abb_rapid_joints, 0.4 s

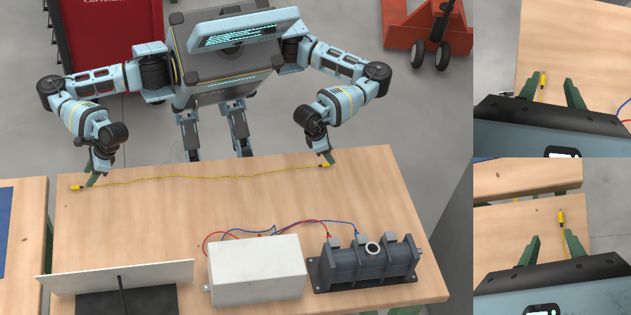R joints 150 99 -113 133 -115 114 -58, 322 -536 86, -3 -49 -87, -100 6 0, 50. L joints 126 44 -91 121 78 -115 147, 465 264 89, 14 47 -87, 96 -28 0, 49. Torso joints 324. Base. Camera 1615 -511 1677, -60 22 -77, 31 95 3
T_ROB_R: MoveAbsJ [150.1,99.0,-112.7,133.2,-114.6,113.5,-58.0], vmax, fine, tool0;
T_ROB_R: g_MoveTo 49.7;
T_ROB_L: MoveAbsJ [126.1,43.6,-91.3,120.7,77.6,-114.7,147.3], vmax, fine, tool0;
T_ROB_L: g_MoveTo 48.6;
Set_torso [323.6];
Set_base [0.0,0.0,0.0];

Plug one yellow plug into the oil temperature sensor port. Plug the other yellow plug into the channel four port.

T_ROB_R: MoveAbsJ [135.6,105.9,-102.5,130.5,-118.2,109.4,-59.4], vmax, fine, tool0;
T_ROB_L: MoveAbsJ [128.2,43.7,-97.3,123.1,81.0,-112.2,157.9], vmax, fine, tool0;
Set_torso [324.5];
